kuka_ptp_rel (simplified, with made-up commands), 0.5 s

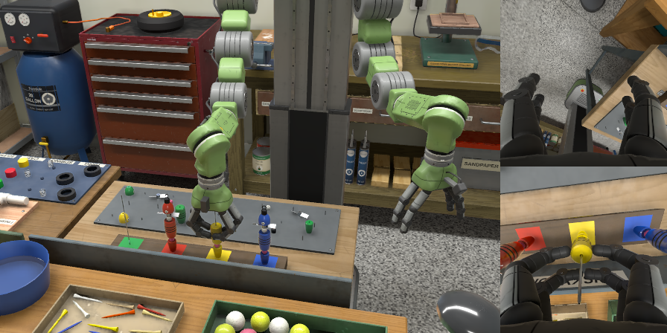R joints -8 38 5 58 135 127 56, 631 -123 99, 0 0 -100, 7 100 0, 27, tips 18 -24 131, 18 19 131, -18 8 127, -18 -9 127. L joints 20 5 63 40 127 138 -130, 538 366 162, 0 0 -100, 53 -85 -1, 126, tips 18 74 147, 18 -74 147, -18 -74 147, -18 74 147. Torso joints 825. Base. Camera 1589 222 871, -84 -22 -50, -24 97 -2

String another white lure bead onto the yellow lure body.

R: PTP_REL {A1 -0.86, A2 -9.18, A3 10.72, A4 8.14, A5 -12.39, A6 17.61, A7 -15.11}
R: GRIP(36.5)
R: SET_thumb({thumb_x 0.0, thumb_y -2.2, thumb_z -0.1})
R: SET_index({index_x 0.0, index_y 6.8, index_z -0.9})
R: SET_middle({middle_x 0.0, middle_y 15.3, middle_z 2.9})
R: SET_ring({ring_x 0.0, ring_y -15.1, ring_z 2.9})
L: PTP_REL {A1 0.01, A2 -0.10, A3 0.11, A4 0.04, A5 -0.04, A6 0.06, A7 -0.05}
